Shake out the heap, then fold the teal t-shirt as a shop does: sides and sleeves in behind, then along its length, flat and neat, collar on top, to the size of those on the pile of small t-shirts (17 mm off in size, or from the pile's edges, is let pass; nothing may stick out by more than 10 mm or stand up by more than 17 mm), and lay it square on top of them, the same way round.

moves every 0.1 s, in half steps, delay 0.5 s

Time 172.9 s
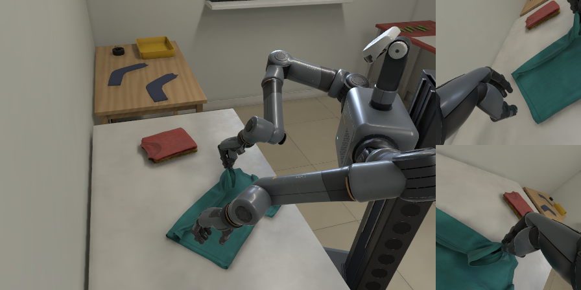C535 R508692493500600500423500563000t516537625i524551625m506550626r487547621e557623561 L498689405500600500586500450029t517476623i526430624m506430624r485430621e592597368

R454506521498480501500
R454512521500480500500
R456516521500480500500
R456520521498480501500e503506508
R458522520498480501500e503508508
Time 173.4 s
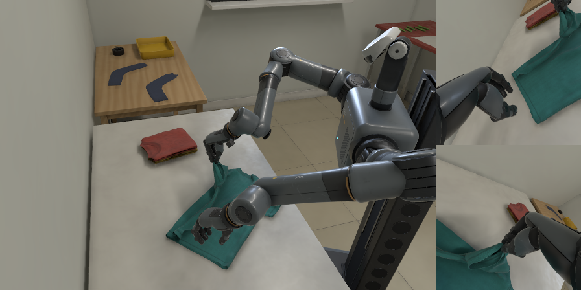C535 R494689499500600501412500548000t516538625i524551625m506550626r487547621e559622565 L498689405500600500586500450029t517476623i526430624m506430624r485430621e592597368

R462524519500480500500
R464526518500480500500
R465526516501482502500
R467532515499482503500
R469536515498482501500
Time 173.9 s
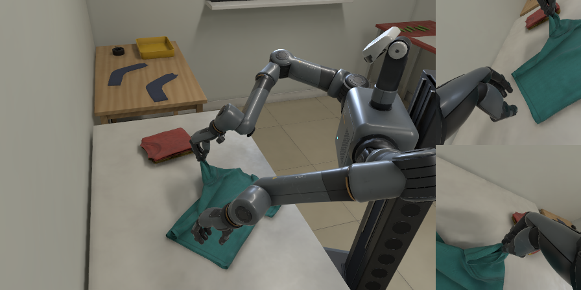C535 R481693505500600500405500530000t516538625i524551625m506550626r487547621e560624568 L498689405500600500586500450029t517476623i526430624m506430624r485430621e592597368

R472538516500484500500
R475536515500484500500
R480534511500486500500
R485526507501490502500
R491518505498494501500e499506496
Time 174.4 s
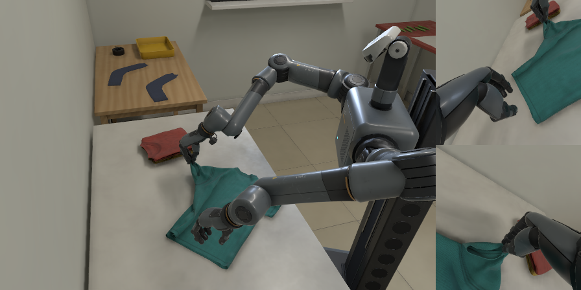C535 R471700510500600500401500512000t516538625i524551625m506550626r487547621e560630568 L498689405500600500586500450029t517476623i526430624m506430624r485430621e592597368

R497508503
hold
hold
R500500500
hold
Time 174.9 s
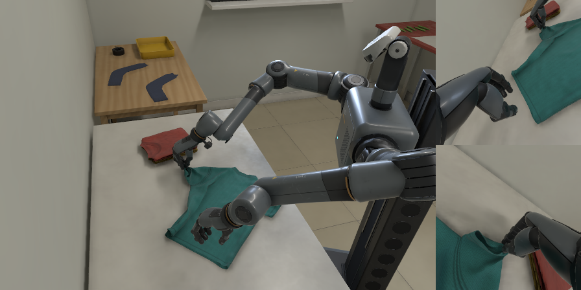C535 R465710513500600501400500498000t516538625i524551625m506550626r487547621e559636566 L498689405500600500586500450029t517476623i526430624m506430624r485430621e592597368

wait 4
L492500507499500498500
L483502512498500494500
R501500502 L478504516496500493500
L477504520496502493500
R500500500 L477502518496502493500e480624447
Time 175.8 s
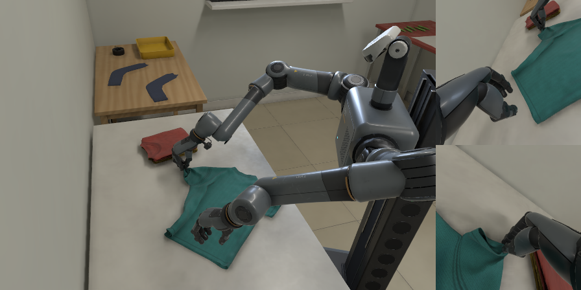C535 R464711513500600500400500497000t516538625i524551625m506550626r487547621e559636566 L498689405500600500586500450029t517476623i526430624m506430624r485430621e592597368

L473500509496498493500e480668447
L465504516495498491500e457658478
R499500498 L463508523494498489500e441612507
R499502503 L458508539492502488500e425586529
L453512543489502487500e417566542
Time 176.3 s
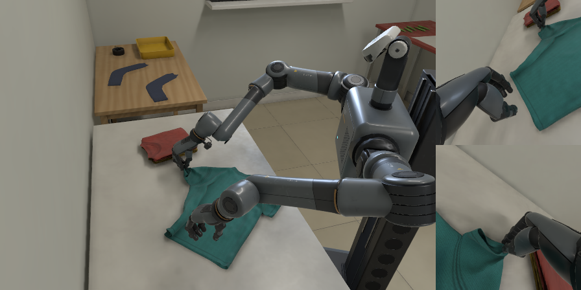C535 R464711514500600499400500497000t516538625i524551625m506550626r487547621e559636566 L493690409506600497586493449029t517476623i526430624m506431624r485430621e588607363

R501500502 L451514542491500484500
L452514539491500484500
L453516541491500484500
R502500499 L454520540491500484500
L454522539489500487500
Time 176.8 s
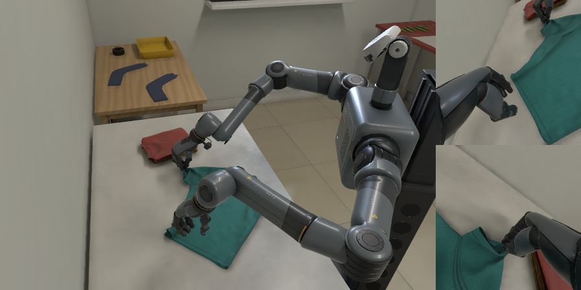C535 R464711513500600500400500497000t516538625i524551625m506550626r487547621e558636566 L483691415516598491585482450029t517476623i526430624m506430624r485430621e575643359

L456526538489500487500
L460526537491500486500
L465524533492500488500
L473520526493500492500
L483514518496500495500
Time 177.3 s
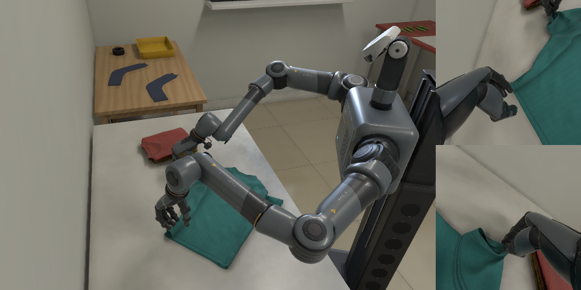C535 R464711513500600500400500497000t516538625i524551625m506550626r487547621e559636566 L470696426532593482580464453029t517476623i526430624m506430624r485430621e553653376

L491508509
L497502503500500500500
L500500500
hold
Lm500501500r500501500
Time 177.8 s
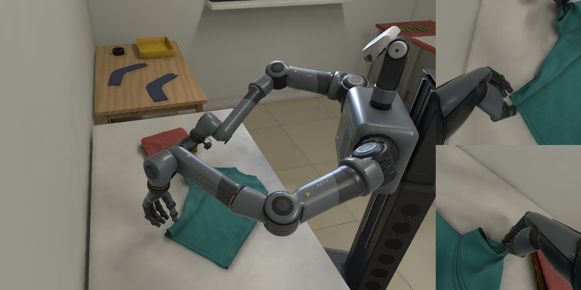C535 R464711514500600500400500497000t516538625i524551625m506550626r487547621e559636566 L461702435543587475575451456029t517476623i526430624m506430624r485430621e539654396

L503500501501500502500t500498500
L506500504502500506500t500500501i500499500m500500501
L508500506505500509500t500498500i500501500m500501500
L511504507508500512500t501491498i500505499m500503499
L511506509509500516500t499500500i500502501m500501500
L514508510510500518500t500502500m500499500
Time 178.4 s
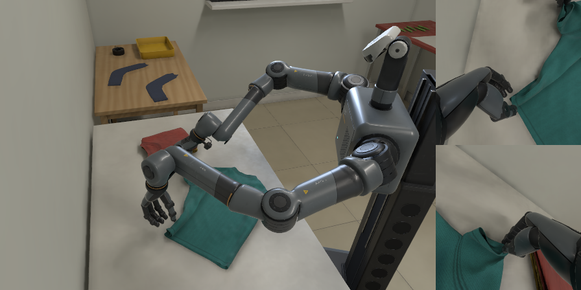C535 R464711513500600500400500497000t516538625i524551625m506550626r487547621e559636566 L460703435543587475575450456029t517476623i526430624m506431624r485430621e538654399

L516510509513500519500
L516512509513500521500
L515512508511500520500
L513514506509500516500
L511516507508500510500
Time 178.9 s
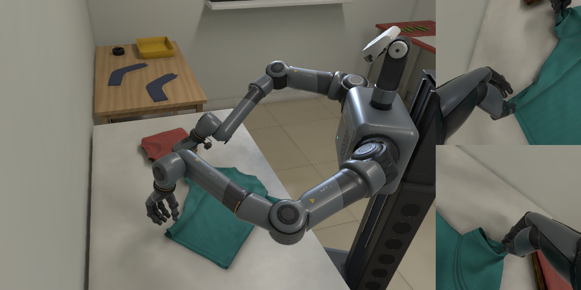C535 R464711513500600499400500497000t516538625i524551625m506550626r487547621e559636566 L462704438533593480580462454023t517472623i525433625m506433624r485431621e542657392

L511520507
L508522506
L506522504
L505516503
L503512501
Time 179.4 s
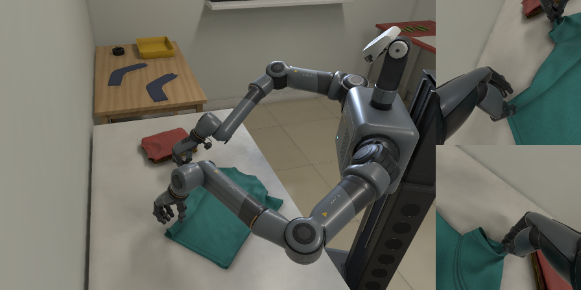C535 R464711513500600499400500497000t516538625i524551625m506550626r487547621e559636566 L465708440516598490585481451027t517475623i525432625m506431624r485431621e551662382

L502506499
hold
L500500500
hold
hold
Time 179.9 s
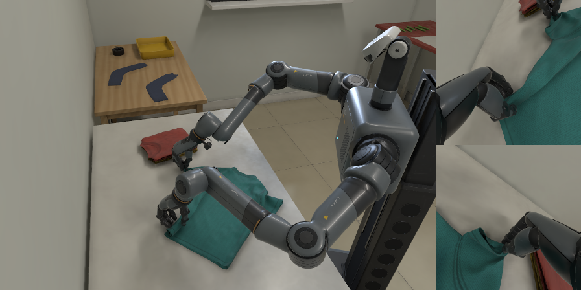C535 R464711513500600500400500497000t516538625i524551625m506550626r487547621e559636566 L467713442515598491585482450027t517475623i525432625m506431624r485431621e553664381

Li500503499m500501500r500501500
Lt500496500i499507499m500505500r500505500
hold
Lm500505500r500505500
Lt500497500i500504500m500505500r500505500
Lm500505500r500505500
Lt500497500i500504500m500505500r500505500
Lt500497500i500504500m500505500r500505500
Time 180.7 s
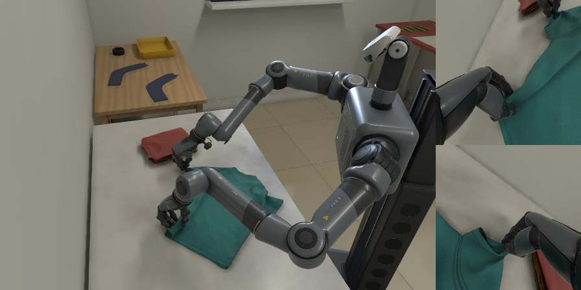C535 R464711513500600500400500497000t516538625i524551625m506550626r487547621e559636566 L467714442515598491585482450024t517474623i525435625m506433624r486433621e553665381

Lt500497500i500504500m500505500r500505500
Lt500497500i500504500m500505500r500506500
Lt500496500i500504500m500505500r501506500
Li500505500m500505500r501506500
Lt500496500i500505500m500505500r500505500
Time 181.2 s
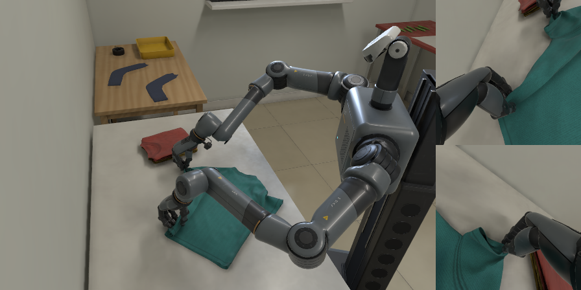C535 R464711513500600500400500497000t516538625i524551625m506550626r487547621e559636566 L467714442515598491585482450013t517470623i525441624m506440625r486440621e553665381

Lt500495500i500506499m500505500
Lt500494500
Lt500496499i500503499m500502499
Lt500491497i500505498m500504498
Lt501487496i499508497m500505497
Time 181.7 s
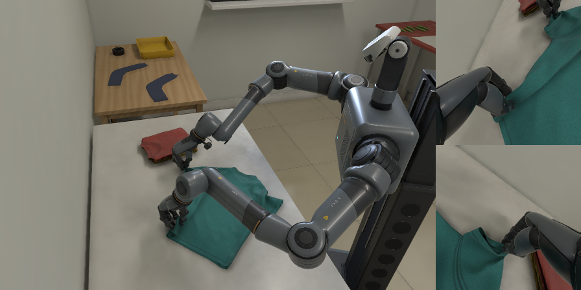C535 R464711513500600500400500497000t516538625i524551625m506550626r487547621e559636566 L467714442515598491585482450002t517466623i524447625m506448625r487449621e553665381

Lt501484495i499508497
hold
hold
hold
L500498500
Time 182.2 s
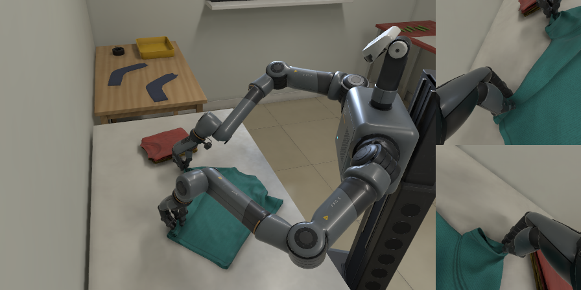C535 R464711513500600500400500497000t516538625i524551625m506550626r487547621e559636566 L467714442515598491585482450000t517466624i524451625m506451625r487452621e553665381

L498496501
L496492501
L497490503
L497488503
L495486504
L495486504
L495490504
L497492503
hold
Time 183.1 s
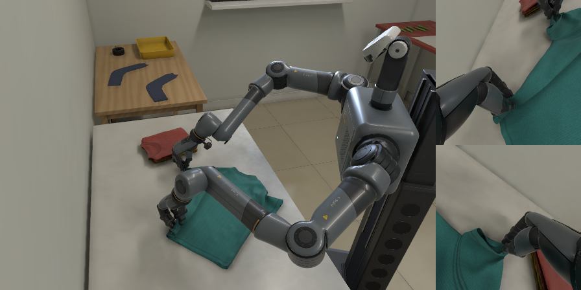C535 R464711513500600500400500497000t516538625i524551625m506550626r487547621e559636566 L467712442515598491585482450000t516466624i524451624m506451625r487452621e552664381

L500496500
L500498500
hold
hold
hold
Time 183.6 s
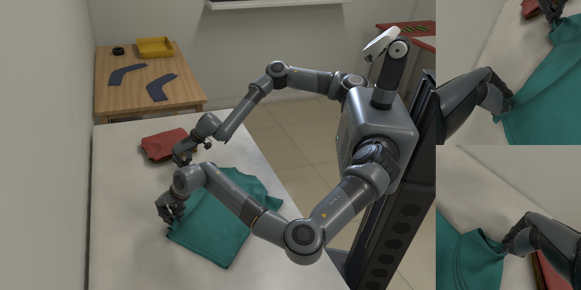C535 R464711513500600500400500497000t516538625i524551625m506550626r487547621e559636566 L465710443515598491585482450000t516466624i524451624m506451625r487452621e551663382

L498500501501500502500
L495498504e497492499
R501500502 L492498507503500503500e496494501
R499500504500502500500 L487496506504500505500
R499500504500504500500 L485500507502500506500
R499500504 L484498509504500507500
R501500504500502500500 L484500509504500507500
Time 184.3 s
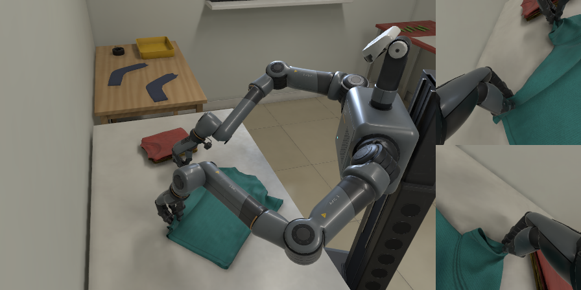C535 R464711513500600500400500497000t516538625i524551625m506550626r487547621e559636566 L465709443515599491585483450000t516466624i524451624m506451625r487452621e551663382

R501498504500504500500 L484500509502500506500
R499498504 L484502509501500504500
R499500504501502502500 L486504509
R499502504501504502500 L486508509
R500502506 L486510509
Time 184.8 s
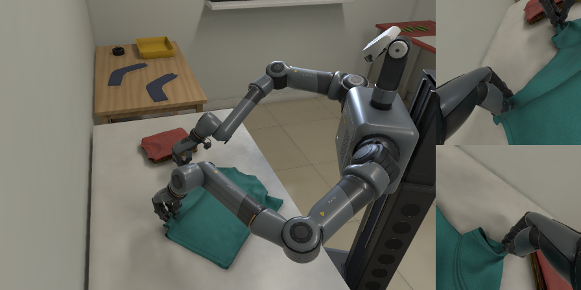C535 R464711514500600500400500499000t516538625i524551625m506550626r487547621e559636567 L462709445511599493586487450000t516466624i524451624m506451625r487452621e550663384

R499500504499502498500 L486512509
R501500504 L490510508
R501500502500502500500 L493508504
L494506502
R501500502
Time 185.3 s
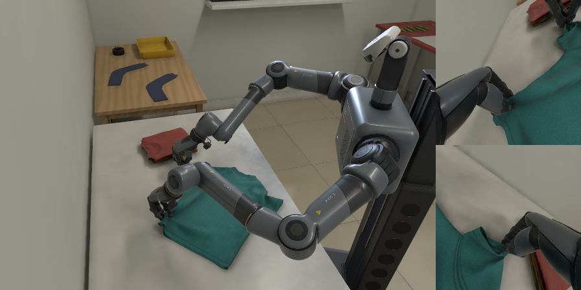C535 R464711515499600500400499502000t516538625i524551625m506550626r487547621e559636567 L457709447508600495586491450000t516466624i524451624m506451625r487452621e548664387

hold
hold
R500500500
hold
R503496497500502500500
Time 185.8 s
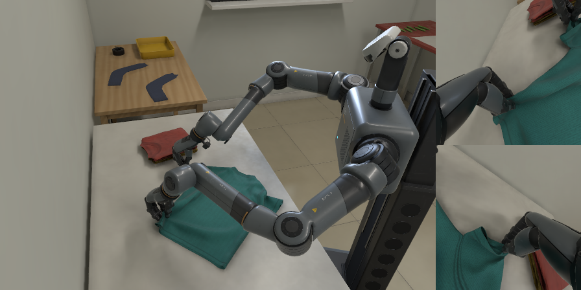C535 R464711516500600500400500504000t516538625i524551625m506550626r487547621e559636567 L454712449508600495586491450000t516466624i524451624m506451625r487452621e546665390

R507490496500504500500 L502498499
R511482494500508500500 L504496499501500502500
R515476493500510500500 L506496498
R520472489502510499500 L505496496503500503500
R523472486502512499500 L505496496
R525474485500514500500 L508496497501500502500
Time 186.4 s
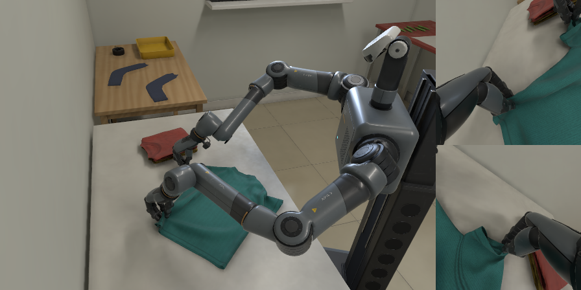C535 R464711516500600500400500505000t516538625i524551625m506550626r487547621e559636567 L454712449507600495586491450000t516466624i524451624m506451625r487452621e546665390

R525476485500514500500e503478501 L507496496501500504500
R525478485500514500500 L507496496
R527482485500514500500 L507498496503500503500
R528484484500514500500 L507500496
R528486482500514500500 L508498497501500504500
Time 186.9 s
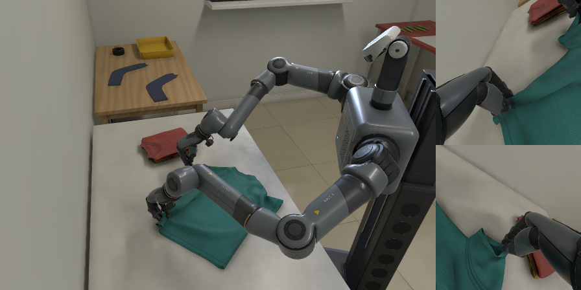C535 R469704513500600500401500515000t516538625i524551625m506550626r487547621e560633568 L455711449505600497586494450000t516466624i524451624m506451625r487452621e548666388

R530486482500514500500 L507496496501500504500
R532486481502514499500 L509498495503500503500
R532488481502516499500 L507498496503500503500
R532490481500516500500 L507498496501500504500
R532492481500514500500e497488491 L509498495501500504500
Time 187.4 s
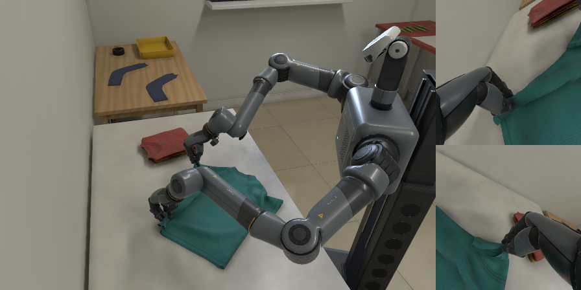C535 R477699509499600500404499529000t516538625i524551625m506550626r487547621e560629569 L457711447502600499586497450000t516466624i524451624m506451625r487452621e550666385

R532494481500514500500 L509498495503500503500
R534496480499516498500 L507500496503500503500
R534500480499516498500 L507502496501500504500
R532502481502514499500 L508500497501500504500
R532506483502516499500 L509500495503500503500
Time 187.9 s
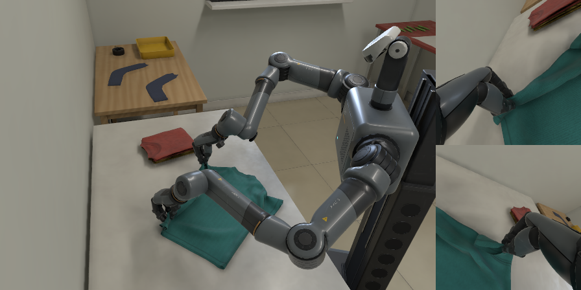C535 R485696504499600500409499542000t516538625i524551625m506550626r487547621e560627567 L459710446499600500586501450000t516466624i524451624m506451625r487452621e553667382

R532508481500516500500 L509500495
R532510481500514500500 L507502496501500504500
R532510483500516500500e492504482 L507504496501500504500
R532512481500516500500e492504482 L508502497503500503500
R530512482500514500500e492508482 L508500497503500503500
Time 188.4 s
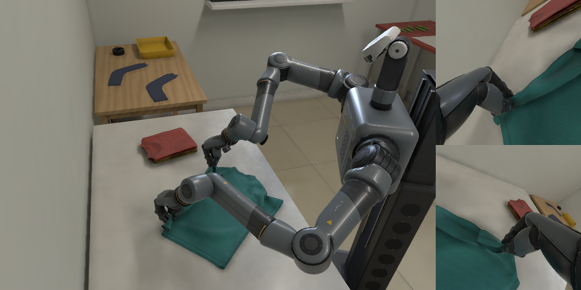C535 R494696499500600500417500555000t516538625i524551625m506550626r487547621e558626564 L461710445495600503586505450000t516466624i524451624m506451625r487452621e556667379

R528514484500514500500e493506479 L507502496501500504500
R527516485500514500500e492508477 L507502496502500506500
R527518485502514499500e492518482 L507504496504500505500
R527520485500514500500e492518477 L507502496
R527526485500512500500 L508506497501500504500e510502492
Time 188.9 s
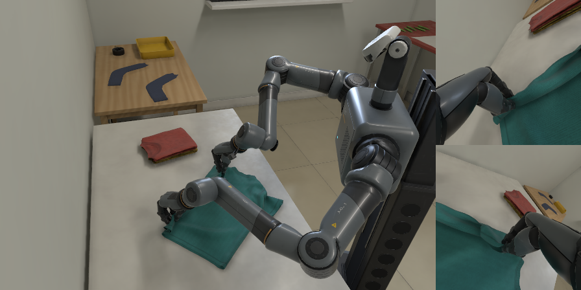C535 R503699493499600500426500567000t516538625i524551625m506550626r487547621e556628559 L463711444492600505586509450000t516466624i524451624m506451625r487452621e559668376

R522524489500512500500 L506504498501500504500
R518520490500510500500 L503502497503500503500
R514518491499508498500 L505506496503500503500
R509510495
R506506498500502500500
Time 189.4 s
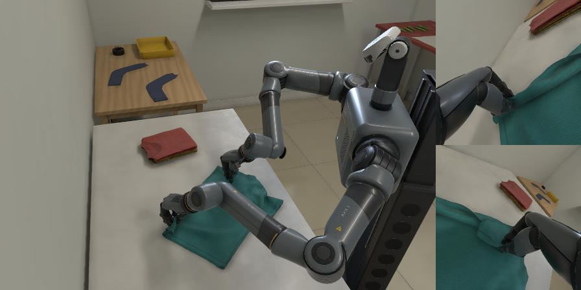C535 R511704489499600500436500576000t516538625i524551625m506550626r487547621e554631554 L465712443488599507586514450000t516466624i524451624m506451625r487452621e563669374

R502502499
hold
hold
hold
R502500499
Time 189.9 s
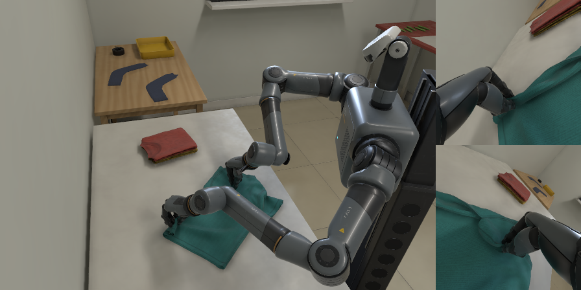C535 R515709487500600500441500581000t516538625i524551625m506550626r487547621e553635550 L466712442485598509585517450000t516466624i524451624m506451625r487452621e565669372

R502502499
R504504499 L500502500
R504504499500502500500
R505504496 L502502499
R505504496500502500500 L502502499
R505506496500502500500 L500502500
R505506496500502500500
R505506496500502500500 L500502500
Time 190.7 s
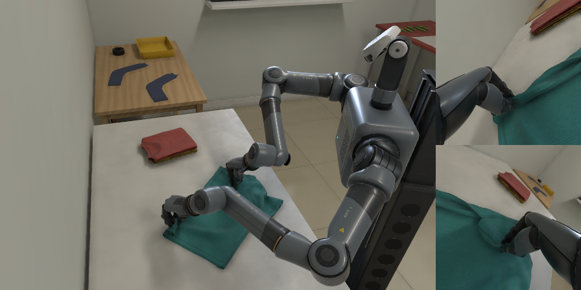C535 R515709487500600500442500581000t516538625i524551625m506550626r487547621e553635549 L466713443485599509585517450000t516466624i524451624m506451625r487452621e565669372

R505506496
R506504498500502500500 L500502500
R506504498
hold
R502502499
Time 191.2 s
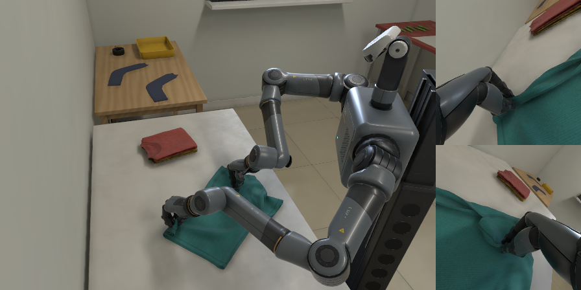C535 R516711486500600500443500582000t516538625i524551625m506550626r487547621e552636548 L466713442485599509585517450000t516466624i524451624m506451625r487452621e565669372

hold
hold
hold
L500502500
Lt502485496
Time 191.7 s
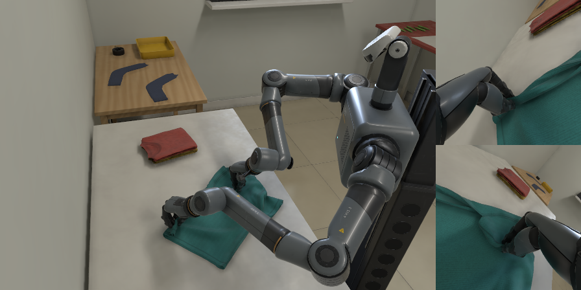C535 R518712485500600500444500583000t516538625i524551625m506550626r487547621e552637547 L466714442485599509585517450000t516466624i524451624m506451625r487452621e565670372

L504500499t501490497i500502499m500500499r500496500
L506500498t501500499i501490502m500489500r499489500
L505500496t501508499i501487500m500485500r499485500
L505500496t501509499i502481500m500486500r499484500
L506498498t500509500i501487498m500489500r499488500
L506498498t500504500i501491499
L506500498
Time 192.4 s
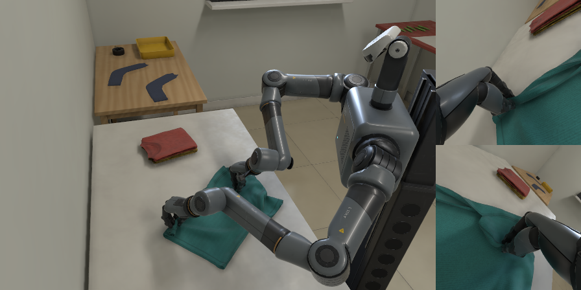C535 R518712485500600500444500583000t516538625i524551625m506550626r487547621e552637547 L466714442485599509585517450000t516466624i524451625m506451625r487451621e566670372

L506500498
L505500496
L505500496
hold
hold
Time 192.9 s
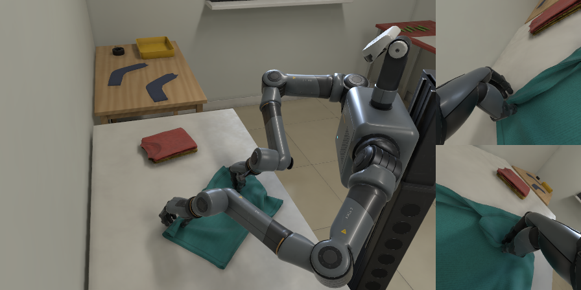C535 R518712485500600500444500583000t516538625i524551625m506550626r487547621e552637547 L467714441485599509585517450026t517475623i525433624m506433625r486432621e567669371

hold
hold
L500500500497500497500
L500500500496500493500
L499502503494500489500
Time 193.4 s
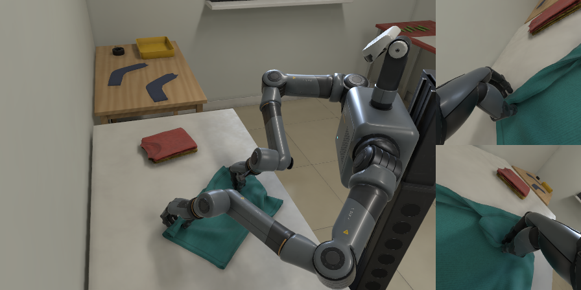C535 R518712485500600500444500583000t516538625i524551625m506550626r487547621e552637547 L469714441485599509585517450027t517475623i526431624m506432625r485431621e568669370

L499502503491500486500
L497500503491500486500
L501500502491500486500
L509500495494500489500
L518500490
L525500485
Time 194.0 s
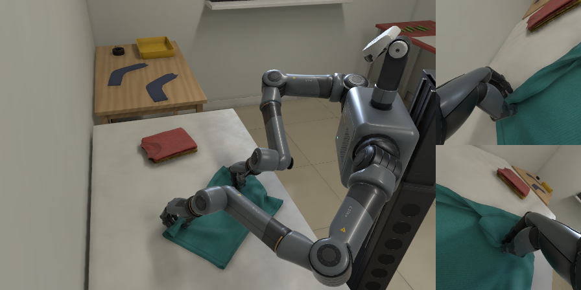C535 R518712485500600500444500583000t516538625i524551625m506550626r487547621e552637547 L468714441491600505586510450027t517475623i526431624m506432625r485431621e566668371

L526500483
L527500485
R500500500 L523500488
L520500489
L516500491
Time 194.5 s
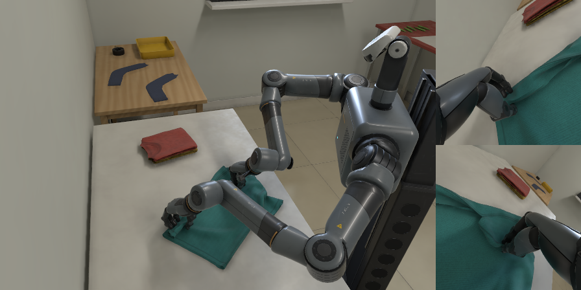C535 R518712485500600500444500583000t516538625i524551625m506550626r487547621e552637547 L471714439500600500586500450027t517475623i526431624m506432625r485431621e562666372

L513500494
L509500495
hold
L502500499
hold
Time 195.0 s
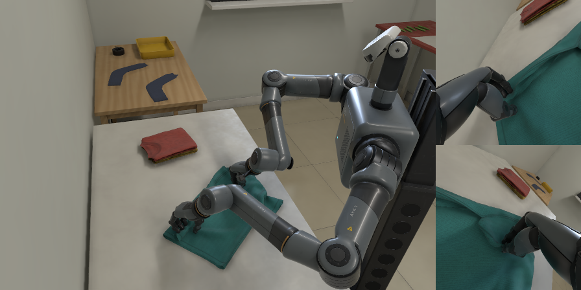C535 R518712485500600500444500583000t516538625i524551625m506550626r487547621e552637547 L477714436500600500586500450027t517475623i526431624m506432625r485431621e568663367

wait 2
R504500499t502518494r500501500
R505500496t502511496i500497499m500500498r499506501
R507500496t501497498i501510501m500511499r499511500
R507500496t501487499i502517501m500517500r498520500
R507500496t501485499i502519499m500515499
R507500496t500488500m500511500r499512500
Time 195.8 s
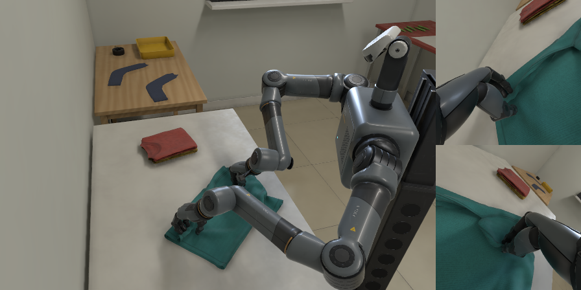C535 R518712485500600500444500583000t516538625i524551625m506550626r487547621e552637547 L479714435500600500586500450027t517475623i526431624m506432625r485431621e570662366

R505500496t500495500i501506499
R505500496t500499500r500502500
R507500496
R507500496
hold
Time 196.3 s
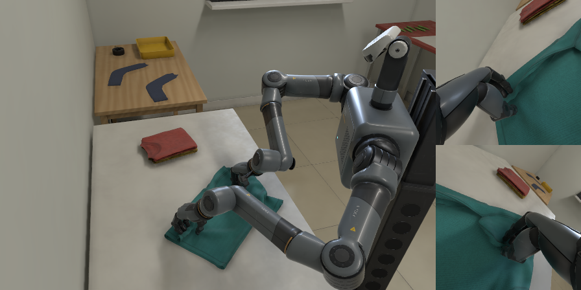C535 R519712484500600500444500583019t517528624i525564626m506564625r486565621e552638547 L479714435500600500586500450027t517475623i526431624m506432625r485431621e570662366

hold
hold
R500490500 L500494500
R502480499 L497486499
R504470501e500470500 L496478501e499496498
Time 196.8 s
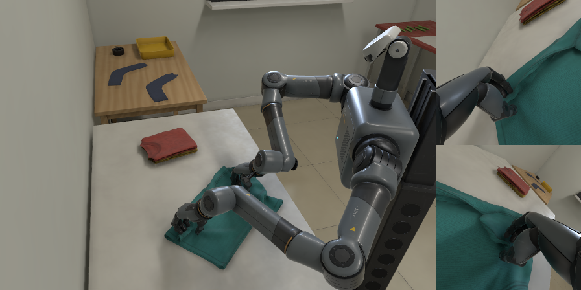C535 R521712482500600500444500583030t517523623i526570625m506570625r485570621e552638546 L479714435500600500586500450027t517475623i526431624m506432625r485431621e570662366

R505462503e500452500 L497472503e495486497
R509456508500496500500e504454511 L500472506
R511452513500490500500e508446518 L503474508
R515454525500488500500e514438529 L507476515
R518456534500486500500e519448538 L511478520
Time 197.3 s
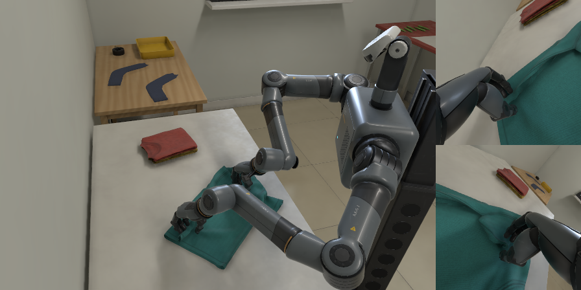C535 R521710482500600500444500583030t517524623i526570625m506570625r485570621e552637546 L479713435500600500586500450027t517475623i526431624m506432625r485431621e570662366

R521464539500486500500 L512484523
R523470543501486497500 L515492525
R524474547501484497500 L520496534
R527478550500484500500 L522498541
R527482550500484500500 L526498546
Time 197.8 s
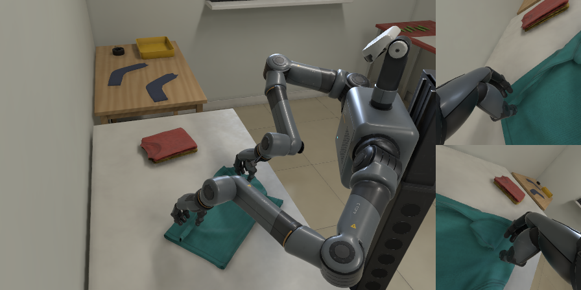C535 R524697486499600500438500579030t517524623i526570625m506570625r485570621e554623550 L479705437500600500586500450027t517475623i526431624m506432625r485431621e568659366

R526486546499484498500 L529498549
R521494531499484498500e526552559 L529500549
R513498521500488500500e515622558 L527502548
R507500515500492500500e511650539 L523504543
R504500511e516650518 L521504537
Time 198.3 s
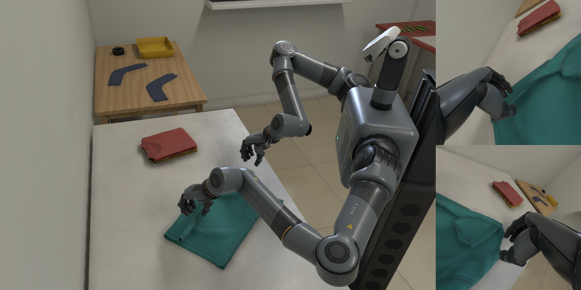C535 R530690498499600500428500569030t517524623i526570625m506570625r485570621e561616566 L484704445500600500586500450027t517475623i526431624m506432625r485431621e567661367

R503500508e512596504 L518504528
Re506538500 L512502517
L507502508
hold
R500502500
